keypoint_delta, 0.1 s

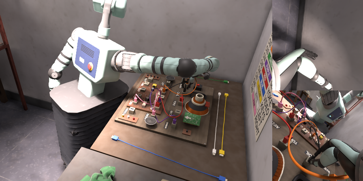R 326 736 1130, -9 99 -5, -93 -6 36, 7, tips 12 26 105, 13 53 107, 6 38 53. L -396 1077 1446, 70 -34 62, 20 -74 -64, 81, tips 13 10 103, 18 -89 104, 3 -90 105. Base. Camera 1613, 2 56 82, 100 -4 0

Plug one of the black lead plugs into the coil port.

R499451503509500498492499504t500493500i499508499m500499504 L500501500499499500499499500t500500500i500500500m500500500 B500500500
